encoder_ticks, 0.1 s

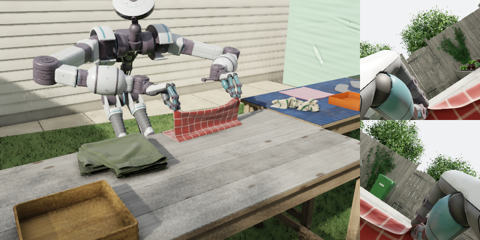R joints 113 52 -100 123 -12 -59 98, 793 -96 955, 70 15 -69, 68 16 72, 0, tips 21 41 152, 29 55 152, 7 52 150. L joints 89 66 -70 122 -8 -45 85, 801 247 960, 71 -10 -70, -69 11 -71, 0, tips 19 -42 153, 29 -54 152, 7 -57 153. Torso joints 369. Base. Camera 2004 -803 1383, -81 48 -33, 52 86 -2
3336,2645,913,3448,1911,1376,3165,0,21,41,152,29,55,152,7,52,150,3059,2803,1251,3434,1954,1533,3019,0,19,-42,153,29,-54,152,7,-57,153,369,0,0,2048

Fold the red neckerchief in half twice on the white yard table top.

3359,2634,916,3422,1973,1394,3144,0,25,66,142,29,42,146,7,51,149,3100,2782,1238,3400,2031,1540,2969,0,25,-72,141,29,-41,145,7,-51,150,370,0,0,2048
